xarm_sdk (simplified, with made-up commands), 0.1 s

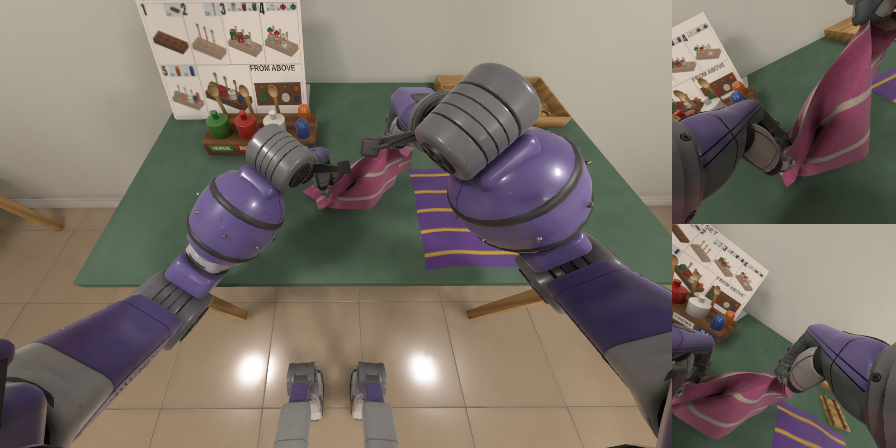R 491 -103 177, 32 0 -95, 95 -1 32, 0, tips 14 45 122, 22 52 125, 4 54 124, -12 49 121. L 495 19 45, 0 -21 -98, -100 1 0, 14, tips 15 -31 125, 21 -58 126, 4 -61 125, -12 -59 122. Base. Head 0 60. Camera 160 0 454, 50 0 -87, 0 -100 0
right.set_servo_cartesian([490.6, -103.4, 176.6, 161.5, 0.0, 89.2])
right.set_gripper_position(0)
right.move_thumb(13.6, 45.3, 121.9)
right.move_index(21.9, 51.8, 124.8)
right.move_middle(3.7, 53.6, 123.9)
right.move_ring(-12.5, 49.2, 121.5)
left.set_servo_cartesian([495.5, 19.4, 45.0, -179.8, -11.9, -90.5])
left.set_gripper_position(121)
left.move_thumb(15.3, -30.7, 124.6)
left.move_index(21.3, -57.7, 125.9)
left.move_middle(3.9, -61.0, 125.1)
left.move_ring(-12.3, -59.0, 122.0)
base.move(0.0, 0.0, 0.0)
head.move(0.0, 60.0)

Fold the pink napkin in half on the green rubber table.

right.set_servo_cartesian([490.6, -103.3, 176.5, 161.4, 0.0, 89.2])
right.move_thumb(18.4, 65.8, 111.6)
right.move_index(19.5, 38.5, 117.9)
right.move_middle(4.3, 47.9, 121.3)
right.move_ring(-12.5, 49.1, 121.5)
left.set_servo_cartesian([495.6, 19.7, 45.3, -179.8, -11.9, -90.5])
left.set_gripper_position(37)
left.move_thumb(15.3, -35.7, 124.1)
left.move_index(21.3, -51.2, 125.4)
left.move_middle(3.9, -56.0, 125.1)
left.move_ring(-12.3, -53.1, 122.0)
base.move(0.0, -0.1, 0.0)
